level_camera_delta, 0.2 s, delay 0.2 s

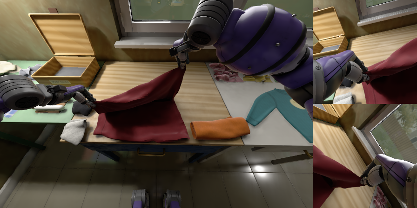R 106 248 397, 23 96 18, -31 -10 94, 0, tips 15 39 125, 21 52 126, 3 52 126, -13 48 122. L -289 380 292, 34 94 1, 20 -7 -98, 0, tips 15 -38 125, 23 -51 126, 3 -50 126, -13 -47 122. Base. Head 0 53. Camera 1297, 0 79 61, 100 0 0

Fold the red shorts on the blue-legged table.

R500500500t502524490i499486494m502493496 L500500500500500500501t503476490i497514494m501508496r500500500
